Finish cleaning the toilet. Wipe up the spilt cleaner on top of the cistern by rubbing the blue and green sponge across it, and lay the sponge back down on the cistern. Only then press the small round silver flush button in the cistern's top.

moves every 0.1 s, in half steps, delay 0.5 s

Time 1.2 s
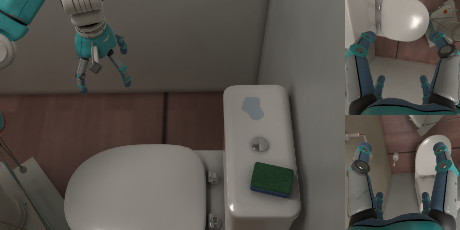C559 R388718322500600500577500564126t500427623i572500623m500572623r428500623e321676296 L451713410502600495441496420116t500565623i565500623m500435623r435500623e429678479

L554540477491462499500r498500500
L556538478490462496500
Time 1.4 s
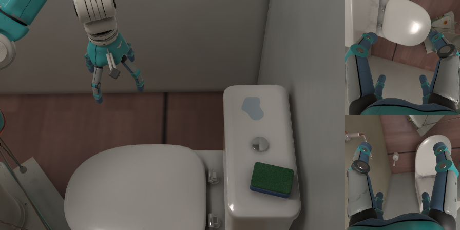C559 R388718322500600500577500564126t500427623i572500623m500572623r428500623e321676296 L458720407503600491456493410114t500565624i562500624m500438624r437500624e430679479

L556536478490462496500
L555534476490462496500
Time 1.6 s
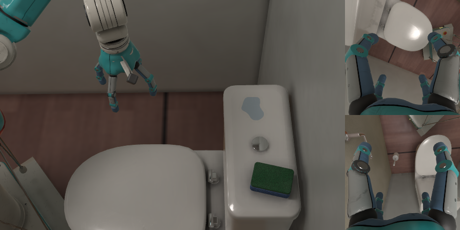C559 R388718322500600500577500564126t500427623i572500623m500572623r428500623e321676296 L464725405506599489469491405111t500564624i561500624m500439624r439500624e432680478

L556534474492462497500
L556534474492464497500
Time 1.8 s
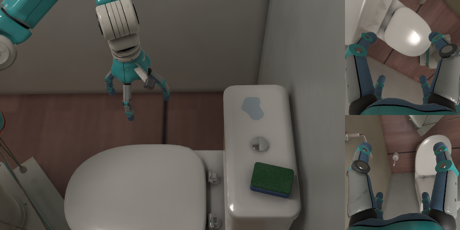C559 R388718322500600500577500564126t500427623i572500623m500572623r428500623e321676296 L470729402508599486482488402114t500564623i563500623m500437623r437500623e436684476

L556534474489464498500
L558532475489462498500
